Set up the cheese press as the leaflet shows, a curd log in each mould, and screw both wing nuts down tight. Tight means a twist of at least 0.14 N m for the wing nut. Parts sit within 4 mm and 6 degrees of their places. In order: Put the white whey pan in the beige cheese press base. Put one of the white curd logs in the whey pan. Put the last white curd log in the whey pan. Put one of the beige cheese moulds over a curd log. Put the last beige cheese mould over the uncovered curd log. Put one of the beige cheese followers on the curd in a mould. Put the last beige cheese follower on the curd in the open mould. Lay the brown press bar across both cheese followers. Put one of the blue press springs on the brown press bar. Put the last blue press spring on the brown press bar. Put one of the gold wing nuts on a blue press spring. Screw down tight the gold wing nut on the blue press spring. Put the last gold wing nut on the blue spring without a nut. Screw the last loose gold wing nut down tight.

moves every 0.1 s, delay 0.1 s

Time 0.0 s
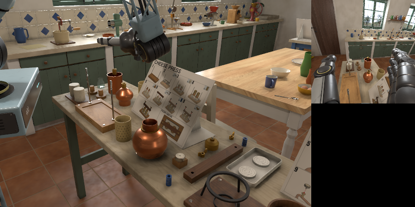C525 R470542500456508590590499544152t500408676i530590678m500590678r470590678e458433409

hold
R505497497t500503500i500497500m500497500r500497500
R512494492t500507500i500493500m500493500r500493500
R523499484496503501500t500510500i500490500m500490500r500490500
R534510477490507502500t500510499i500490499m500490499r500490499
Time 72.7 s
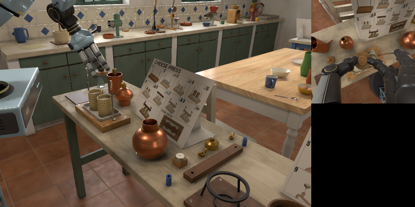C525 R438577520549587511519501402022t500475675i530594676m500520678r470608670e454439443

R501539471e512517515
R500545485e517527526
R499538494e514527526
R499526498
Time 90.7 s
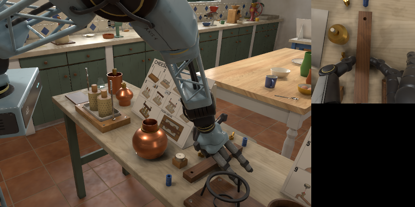C525 R558636429532591526562500422034t500470675i530618662m500527677r470617663e490490345

R500477500t500517495i500492506m500477492r500492506
R500461500t500518494i500492505m500474490r500494504e486470501
R501450500t500516495i500492505m500477492r500498501e480465497
R501445499t500518494i500492505m500474490e477465494
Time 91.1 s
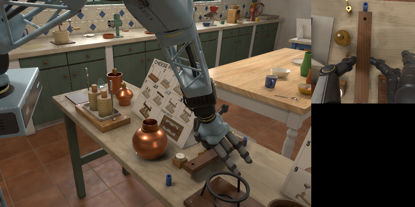C525 R558625429532591525562500422034t500470675i530609668m500527677r470607671e487483346

R500443499t500519494i500492505m500473490e475468491
R500442500i500492505e475473489
R500442500i500492504r500504497e475476488
R500443500e475479488
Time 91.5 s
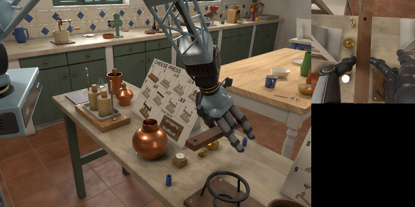C525 R558598429532591525562499422034t500470675i530599675m500527678r470603673e474466342

R500443500
R499443501i500498501
R497443503
R489448511500499500500
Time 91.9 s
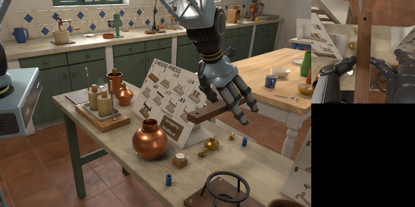C525 R557574429532591525562499422034t500470675i530595676m500527678r470601674e464457338

R480454518500496500500
R470468527500490501500
R463481532501485501500
R460494535501483500500e499501497
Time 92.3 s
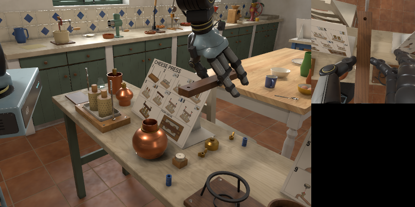C525 R545560440529591529572499430033t500470675i530595676m500527678r470601674e458452337

R458500537500483500500e504502500
R457503538500483501500e508506502
R459505537501483501500e510509502
R459505536501482501500e512509503
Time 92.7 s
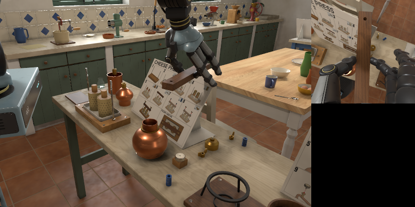C525 R527561455521591535587499450033t500470675i530595676m500527678r470601674e460453338

R458504537500482501500e515509506
R458504537500483501500
R459504537501483500500
R458504536501483500500
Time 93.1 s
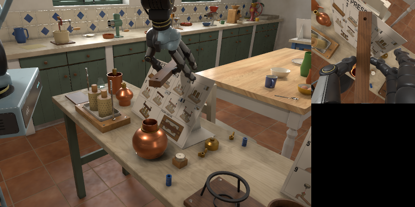C525 R509563471511591539596499473034t500470675i530595676m500527678r470601674e466456342

R458504536500483501500e521510517
R459504537500483501500e523510521
R460505537500483501500e523511524
R459505537501482500500e523512526
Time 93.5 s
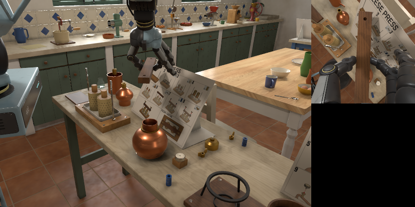C525 R491566486501592540600500498033t500470675i530595676m500527678r470601674e475460352

R458504537501482500500e523512529
R458503537500483501500
R459504537500483501500
R459504537500483500500
